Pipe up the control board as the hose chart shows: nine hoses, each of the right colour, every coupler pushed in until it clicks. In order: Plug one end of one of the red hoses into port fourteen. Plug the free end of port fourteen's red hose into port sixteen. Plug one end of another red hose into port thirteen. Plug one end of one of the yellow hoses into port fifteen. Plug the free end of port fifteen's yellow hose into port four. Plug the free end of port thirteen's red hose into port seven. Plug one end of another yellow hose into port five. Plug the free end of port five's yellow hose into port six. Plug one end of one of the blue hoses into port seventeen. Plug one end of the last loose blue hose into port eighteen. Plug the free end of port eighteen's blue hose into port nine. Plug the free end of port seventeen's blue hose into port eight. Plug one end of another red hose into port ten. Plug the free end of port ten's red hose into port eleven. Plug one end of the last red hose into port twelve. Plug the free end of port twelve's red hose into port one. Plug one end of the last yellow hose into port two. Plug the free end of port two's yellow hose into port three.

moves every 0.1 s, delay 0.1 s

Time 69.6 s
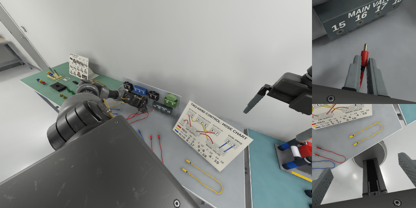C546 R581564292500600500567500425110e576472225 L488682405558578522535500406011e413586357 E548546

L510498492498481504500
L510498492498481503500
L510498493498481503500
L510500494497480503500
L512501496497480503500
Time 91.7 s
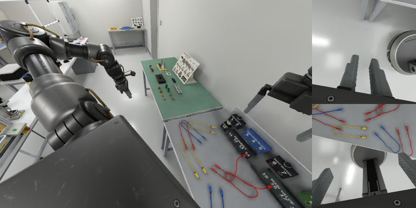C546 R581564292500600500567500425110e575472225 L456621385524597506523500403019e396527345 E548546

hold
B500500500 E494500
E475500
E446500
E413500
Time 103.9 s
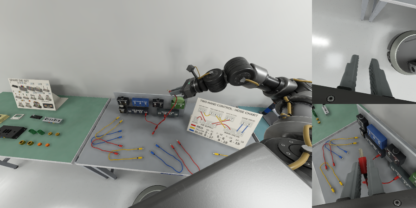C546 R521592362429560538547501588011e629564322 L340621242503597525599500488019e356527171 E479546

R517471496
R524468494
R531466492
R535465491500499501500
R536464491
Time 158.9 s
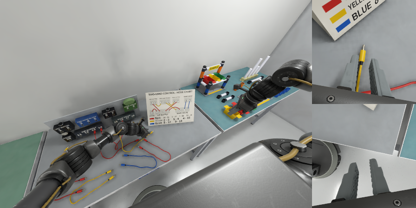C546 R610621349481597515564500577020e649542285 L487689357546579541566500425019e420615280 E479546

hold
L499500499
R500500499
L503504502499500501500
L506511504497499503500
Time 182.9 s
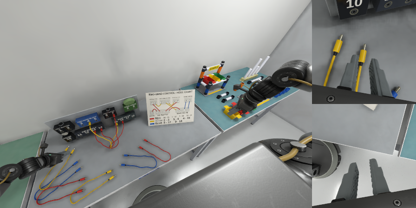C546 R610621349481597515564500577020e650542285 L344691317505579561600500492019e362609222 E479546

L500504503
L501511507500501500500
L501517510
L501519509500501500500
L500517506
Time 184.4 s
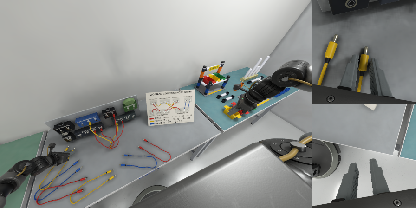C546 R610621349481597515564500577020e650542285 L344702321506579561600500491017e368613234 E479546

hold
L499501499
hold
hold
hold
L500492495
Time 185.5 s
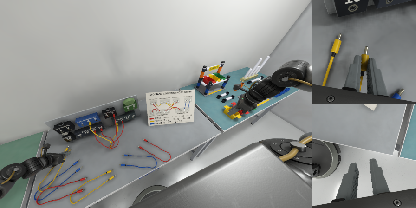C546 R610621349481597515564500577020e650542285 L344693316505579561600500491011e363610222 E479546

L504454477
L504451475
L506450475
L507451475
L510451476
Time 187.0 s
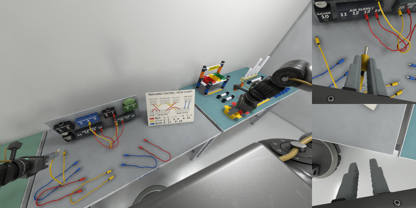C546 R610621349481597515564500577020e650542285 L377638298503578562600494503011e349584198 E479546

L522512547501484493500
L519515549501485493500
R501500499 L516518550502486494500
L513520550502487495500
L511523548502489495500
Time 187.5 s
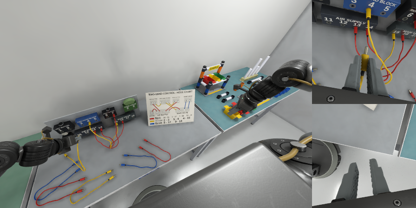C546 R610621349481597515564500577020e650542285 L388645322496577563593481530011e358602226 E479546

L509523546502491496500
R499500500 L508523543502493497500
L506521537
L504519532
L503516525
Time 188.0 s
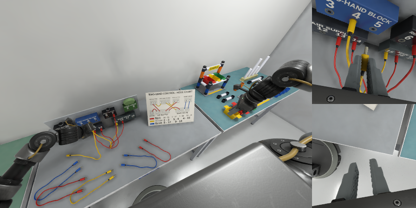C546 R610621349481597515564500577020e650542285 L393657346492576564587474542011e372613243 E479546

R500499500 L502512519
L500507510
hold
hold
hold
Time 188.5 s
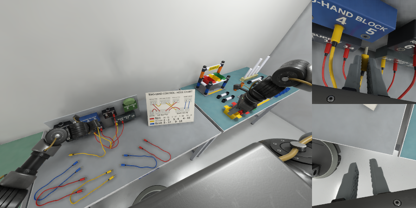C546 R610621349481597515564500577020e650542285 L394662354492576565587474542011e376614248 E479546

hold
L500500501
L500500500
hold
hold
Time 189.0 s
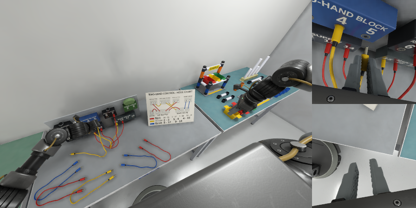C546 R610621349481597515564500577020e650542285 L394662354492576565587474542011e376614248 E479546

hold
hold
hold
hold
hold
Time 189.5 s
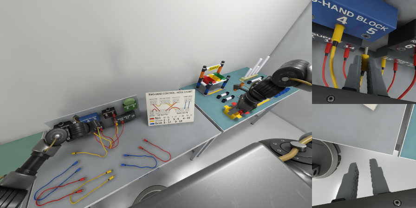C546 R610621349481597515564500577020e650542285 L394662354492576565587474542011e376614248 E479546

hold
hold
hold
hold
hold
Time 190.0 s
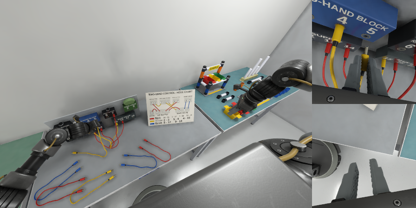C546 R610621349481597515564500577020e650542285 L394662354492576565587474542011e376614248 E479546

L499500501
L496500504499500500500e498494506
L493499507498500499500
L493499507
L495500506
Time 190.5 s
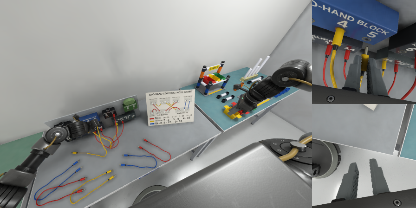C546 R610621349481597515564500577020e650542285 L393662356492577564587474542011e376613250 E479546

L497501505
L497500505
L497500506
L497499506
R500500500 L498500505
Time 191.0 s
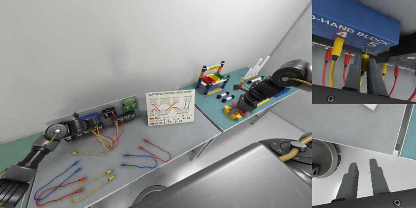C546 R610621349481597515564500577020e650542285 L391662358492577563587474542011e376612253 E479546

hold
hold
L497500508
L495500512501500501500
L494500514
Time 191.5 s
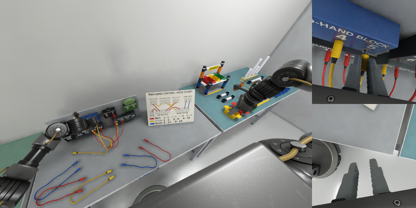C546 R610621349481597515564500577020e650542285 L390662360493577563587474542011e377611254 E479546

L494500515502499500500
L494501514503499500500
R499501503 L496500510
L498500505502499500500
L501500500500500500500
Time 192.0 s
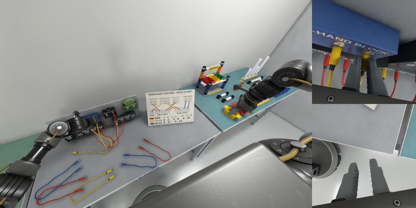C546 R610621349481597516564500577020e649542286 L389662363493577563587474542011e377611257 E479546

L501500499
hold
R500500499 L501500499
hold
hold
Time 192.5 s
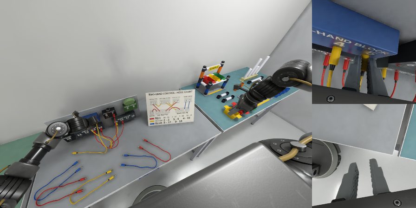C546 R610621349481597515564500577020e650542285 L389662361492577563587474542011e377611255 E479546

L501500499500500500510
L501500499500500500509
hold
hold
L499495498
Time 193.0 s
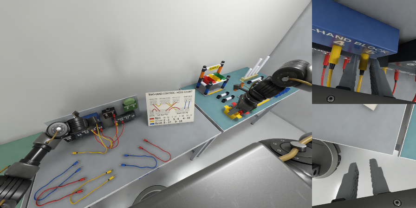C546 R610621349481597515564500577020e650542285 L390662361492577563587474542020e377611255 E479546

L498487493
L495480486
L491477479
L483483472
L475498466
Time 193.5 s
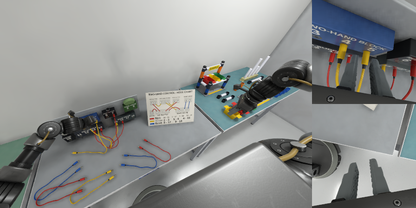C546 R610621349481597515564500577020e650542284 L388655355492577563587474542020e373610251 E479546

L470513465499498500500e481498464
L470523469498495500500
L473526474497490500500
L478523479496485501500
L481518482495482502500
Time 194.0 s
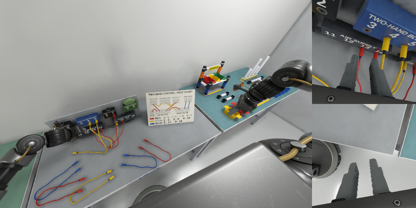C546 R610621349481597515564500577020e650542285 L375661340488579561584475549020e366610236 E479546

L484517483494481502500
L485515485494481501500
L485515486494481500500
L485514486494481500500
L487514486494481499500e511506513
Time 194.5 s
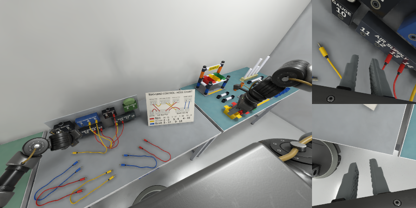C546 R610621349481597515564500577020e650542285 L365670331469583545563483575020e370614236 E479546

L488513487494481499500
L488513489494481499500
L488514489494481499500
L489514490494481498500
L490514491494482497500
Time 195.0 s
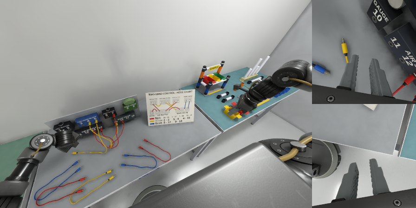C546 R610621349481597515564500577020e650542285 L359677325459588524534491594020e376618243 E479546

L490514491495482497500
L491515492495482497500
L492515492496483498500
L493517495497487498500
L493519496498492499500
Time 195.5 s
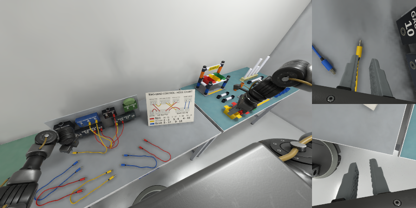C546 R610621349481597515564500577020e650542285 L354685320459591502502499600020e382618251 E479546

L494516497499496499500
L497509498
hold
hold
hold
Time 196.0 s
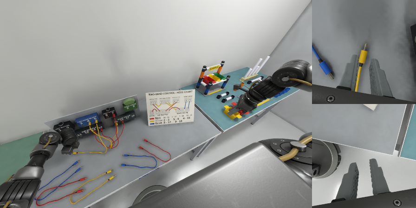C546 R610621349481597515564500577020e650542285 L352691319461592497494501600020e383618253 E479546

hold
L497512499500502500500
L494524499500503500500
L494527499501503500500
L497522500
L500514500
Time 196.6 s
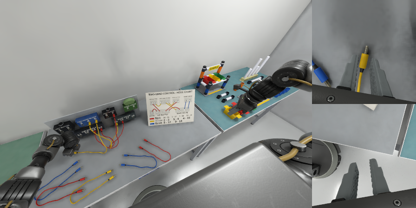C546 R610621349481597515564500577020e650542285 L350698319461592499497500600020e383617254 E479546

L501506501
hold
hold
L500500500500500500480
L500501499
hold
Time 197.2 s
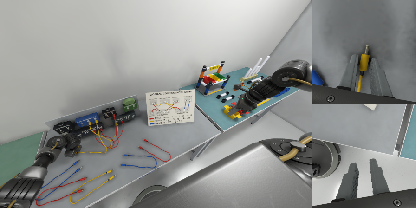C546 R610621349481597515564500577020e650542285 L350702319461592499498500600020e384618254 E479546

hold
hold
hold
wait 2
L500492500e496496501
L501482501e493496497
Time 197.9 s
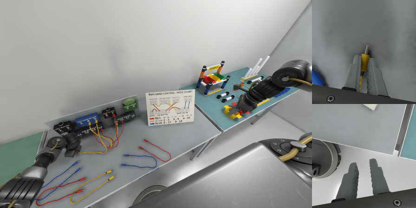C546 R610621349481597515564500577020e650542285 L350702319461592499498500600011e384618254 E479546

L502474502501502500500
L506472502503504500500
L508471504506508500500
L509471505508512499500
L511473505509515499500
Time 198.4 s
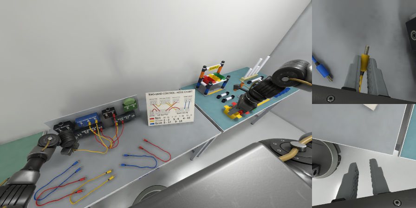C546 R610621349481597515564500577020e650542285 L352690320461592506504495600012e380618249 E479546

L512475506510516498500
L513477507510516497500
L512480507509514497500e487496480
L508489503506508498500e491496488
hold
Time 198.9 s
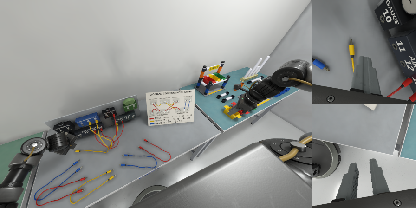C546 R610621349481597515564500577020e650542285 L359677323469590531529478593000e374618237 E479546

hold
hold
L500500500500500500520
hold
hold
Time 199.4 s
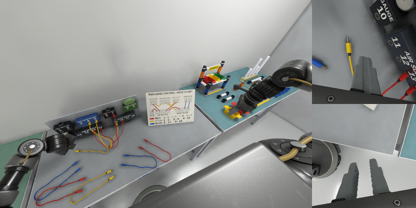C546 R610621349481597515564500577020e650542285 L359676323470589534531476592000e373618235 E479546

hold
hold
hold
L500500499499500502500
L499500497498501505500
L498502496497501508500
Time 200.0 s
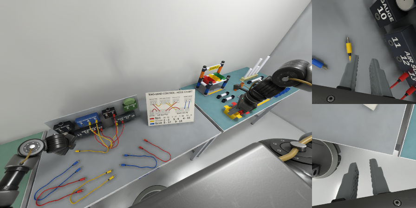C546 R610621349481597515564500577020e650542285 L359676323469589533531476592020e373618235 E479546

L497505494496502510500
L496508494495502512500
L496509493494503514500
L496512494495503514500
L496518495496503512500
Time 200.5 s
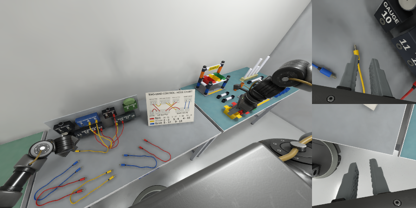C546 R610621349481597515564500577020e650542285 L358679320454584528538490592020e373617235 E479546

L495523496497503509500
L495524498
L496519500
L499510500500500500500
L500502500
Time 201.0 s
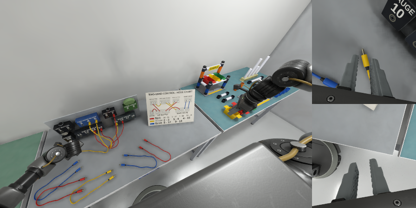C546 R610621349481597515564500577020e650542285 L355690319444579526542500591020e371615237 E479546

hold
hold
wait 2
L499500499
hold
hold
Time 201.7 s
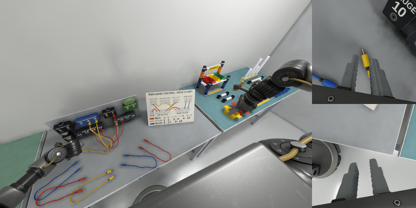C546 R610621349481597515564500577020e650542285 L355690319444579526542500591020e371615237 E479546

hold
L500502502500495500500
L500505504500490500500
L500507505500485500500
L500507505500483500500
L500507504500482500500
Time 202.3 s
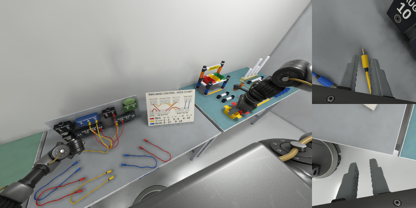C546 R610621349481597515564500577020e650542285 L355692320441579519530500595020e376618241 E479546

L500507503500482501500
L500508502500484501500e518501524
L500510502500488500500
L498514501500493500500
L497517500
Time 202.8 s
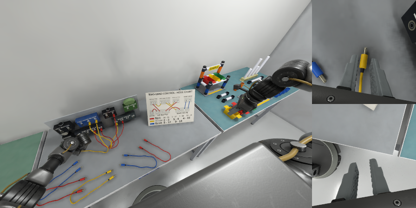C546 R610621349481597515564500577020e650542285 L355696322438579501502500600020e386620253 E479546

L497512500
L498506500
hold
hold
hold
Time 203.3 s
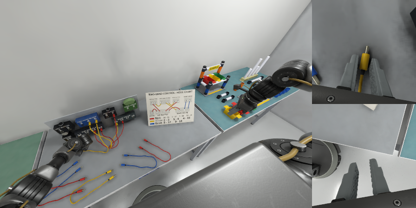C546 R610621349481597515564500577020e650542285 L354702322438579500499500600020e388620256 E479546

L500500500500500500480
hold
hold
hold
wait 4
L500491500
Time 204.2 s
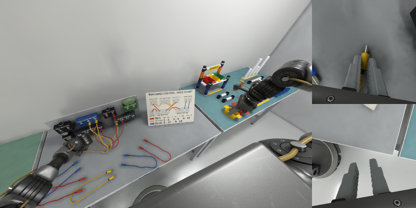C546 R610621349481597515564500577020e650542285 L354702322438579500499500600011e388620256 E479546

L501482501
L503473502500502500500
L506469502501505500500
L509467503502510500500
L511468505503515500500
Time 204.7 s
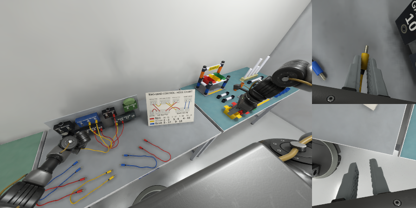C546 R610621349481597515564500577020e650542285 L356690323439579504504499600011e385621251 E479546

L513469507504518499500
L515470508504519499500e486497482
L518472508504519499500e488496486
L519473509504519498500
L520475510504519498500
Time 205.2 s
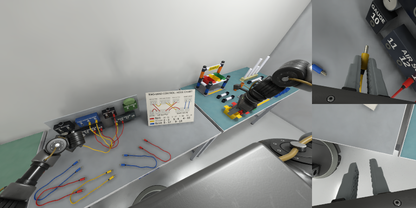C546 R610621349481597515564500577020e650542285 L364674327445578528536491593011e377620241 E479546

L521476511504518498500
L523477511504519498500
L523478511503519497500
L524479512503519497500e494495499
L525481513503519496500e493493501
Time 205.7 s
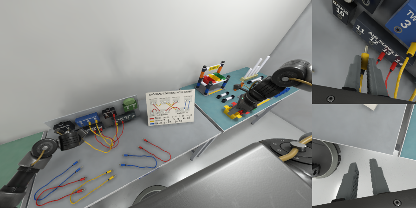C546 R610621349481597515564500577020e650542285 L375662332461578550564484575011e374619236 E479546

L526483513503519496500
L527485513503519496500
L530486514502519496500
L534488517502518496500
L541493520501512497500
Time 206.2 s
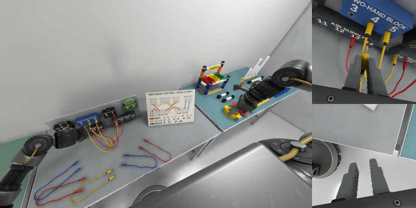C546 R610621349481597515564500577020e650542285 L390654339485577563584476549011e372616238 E479546

L545499523501505499500
L545505528e526507531
L539510531500500500500
L526514531
L514517529
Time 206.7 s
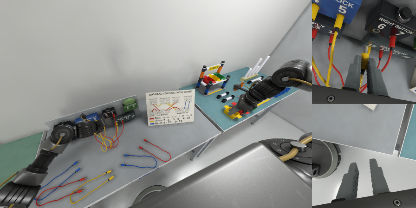C546 R610621349481597515564500577020e649542285 L411656353492576564587474542011e382618252 E479546

L503516524
L499513518
L497507510
hold
L499500500
